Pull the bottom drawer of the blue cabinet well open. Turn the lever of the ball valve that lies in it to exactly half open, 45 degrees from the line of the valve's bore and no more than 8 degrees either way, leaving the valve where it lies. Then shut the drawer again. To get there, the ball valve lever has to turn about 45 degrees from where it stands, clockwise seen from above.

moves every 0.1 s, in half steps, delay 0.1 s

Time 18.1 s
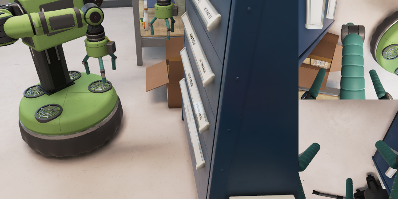C534 R449617469500600500570500571102e383561445 L511613551500600500430500429102e486538613

hold
L496502501500500498500
L490504503499500494500
L485512510496500486500
L485524518493502477500
L492540529487502470500
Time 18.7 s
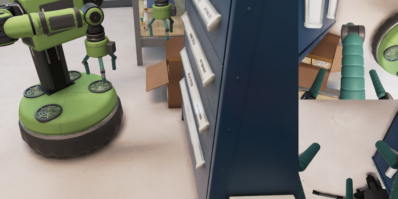C534 R449617469500600500570500571102e383561445 L509614552507600498430504429102e484539617

L508554539485504464500
L521562545484504462500
L529562544485504464500e478580584
L534560541485504464500e473546561
L539558547483506464500e462496542
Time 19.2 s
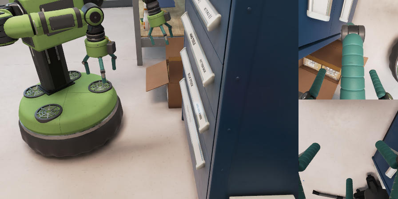C534 R449617469500600500570500571102e383561445 L513627561533593486431514429102e480553635

L540560555482506462500
L539558559480506462500
L534556556478508463500
L527550547480506462500
L517544536480506460500
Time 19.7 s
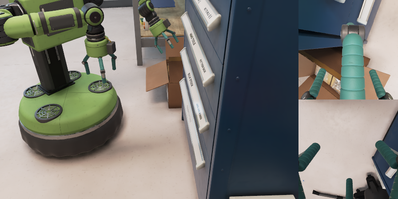C534 R449617469500600500570500571102e383561445 L522639572557577470432523430102e472552642

L511540521482502458500
L507536507484500458500
L501534492485498456500
L499532482487496455500
L496534470487496455500
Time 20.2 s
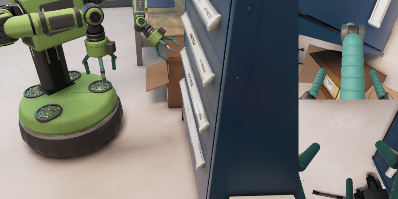C534 R449617469500600500570500571102e383561445 L523647574577551462441534427102e475568644

L494536462487494455500
L493540454487494455500
L492542447487494455500
L491544441487494455500
L490546435490494457500
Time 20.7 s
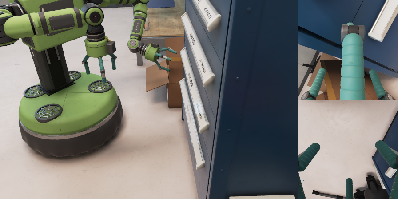C534 R449617469500600500570500571102e383561445 L522656563591519462458544421102e482595632

L490548431490492457500
L490550429490492457500
L490550429490492457500
L490546431490494459500e464604394
L491538441491494465500e465582402
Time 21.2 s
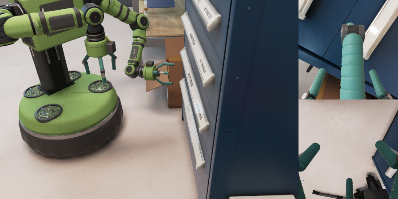C534 R449617469500600500570500571102e383561445 L520667548593485467477548415102e477623612

L493528454494496471500
L498518472495496479500
L500508484498498486500
hold
hold
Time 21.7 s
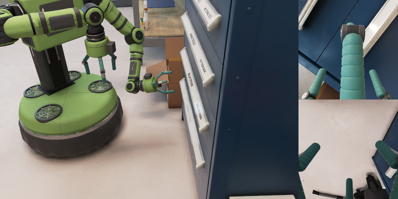C534 R449617469500600500570500571102e383561445 L519671542590469470487547413102e472632600

hold
L506500499497500494500
L514498496496500486500
L525492490492500475500
L532486485489500469500
L538480482490500471500
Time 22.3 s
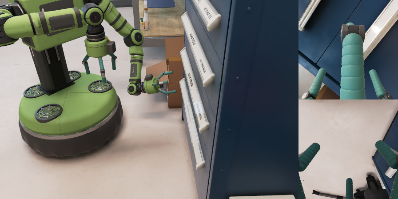C534 R449617469500600500570500571102e383561445 L522670541587459471492546412102e469635593

L540476482493500477500
L532478487
L523484493497500494500
L508488497
L498488500
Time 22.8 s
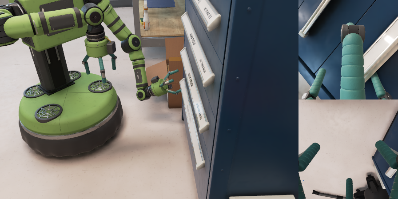C534 R449617469500600500570500571102e383561445 L529666538580447473497542409102e468636586

L490490499
L484492500500504500500
L476492502500506500500
L468492501500508500500
L462492502500510502500
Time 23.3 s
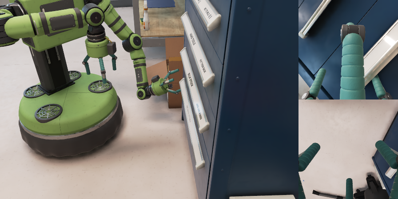C534 R449618469500600500570500571102e383561445 L528665537580447471496543410102e469635588

L456492500501512504500
L446492502501516506500
L437492501503520506500
L430492502503524506500
L425490501503526506500e504488552
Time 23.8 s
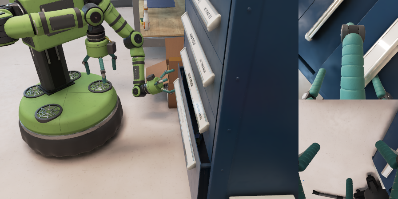C534 R449618469500600500570500571102e383561445 L519665537578450462485544411102e471633596

L432490502501524504500
L442490503501518504500
L460490502500512502500
L474490502500508500500
hold
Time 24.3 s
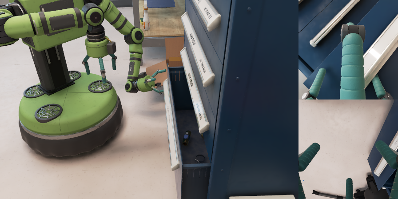C534 R449618469500600500570500571102e383561445 L507665537574454450471544415102e471632603

L494490503500502498500
hold
hold
L496492503
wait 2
L491504505
L485518508502502502500
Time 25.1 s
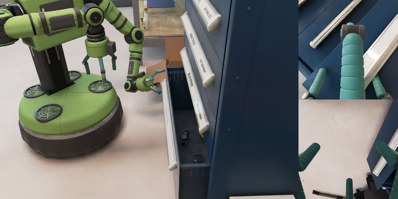C534 R449618469500600500570500571102e383561445 L506665537573454449470545416102e471632603

L477530509509510507500
L477540505520518513500
L487530496527524518500
L494516485531524520493
L494500473533522521500
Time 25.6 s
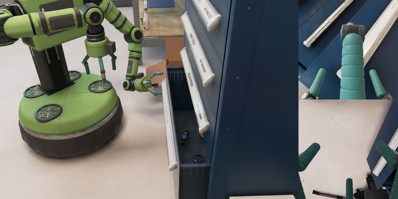C534 R449618469500600500570500571102e383561445 L503671538570466437458551425102e473628608

L487486464534520523481
L477470455536514523500
L470452448536510525474
L475436437538508525500e540432524
L487424427538508525462e540432512
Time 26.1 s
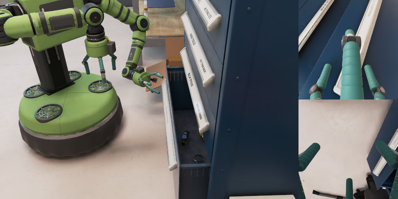C534 R449618469500600500570500571102e383561445 L499666529566497425440559446063e482615616

L509422422538508523500e540432500
L527424421537508521469e539434490
L540434431539506518500
L546446441541504518485
L546460457543500516500
